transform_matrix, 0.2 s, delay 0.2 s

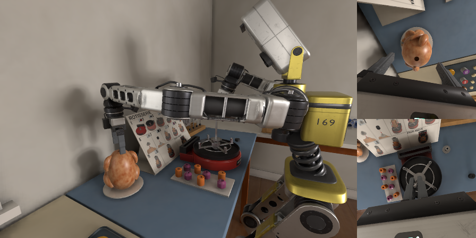R 331 -32 261, 41 1 -91, 3 -100 0, 8. L 587 363 182, 0 0 -100, -88 47 0, 110. Base. Camera 63 768 435, 51 -83 -24, -86 -51 -3
right matrix: 0.913 0.034 0.406 0.331 0.032 -0.999 0.011 -0.032 0.406 0.004 -0.914 0.261; gripper: 0.008
left matrix: -0.468 -0.884 -0.002 0.587 -0.884 0.468 -0.004 0.363 0.005 0.000 -1.000 0.182; gripper: 0.110
base: 0.000 0.000 0.000

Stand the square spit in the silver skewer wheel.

right matrix: 0.915 0.035 0.402 0.330 0.033 -0.999 0.010 -0.033 0.403 0.004 -0.915 0.250; gripper: 0.000
left matrix: -0.468 -0.884 -0.002 0.587 -0.884 0.468 -0.004 0.363 0.005 -0.001 -1.000 0.182
